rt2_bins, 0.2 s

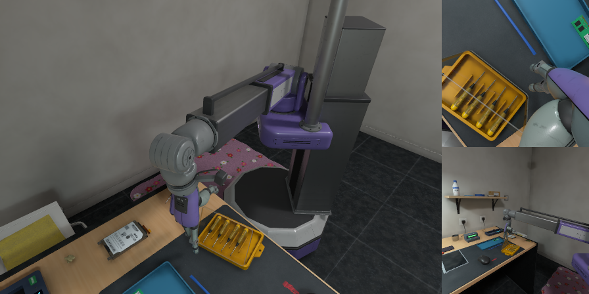R 325 665 109, -39 -63 -67, 29 61 -74, 93, tips 12 -4 122, 27 140 93, 4 128 117, -9 38 104, -18 32 71. Camera 282 1109 625, 3 -81 -58, -100 -4 1

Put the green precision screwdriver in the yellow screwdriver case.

0 128 128 128 128 128 128 0 128 126 128 128 128 128 128 128 128 128 128 128 128 128 128
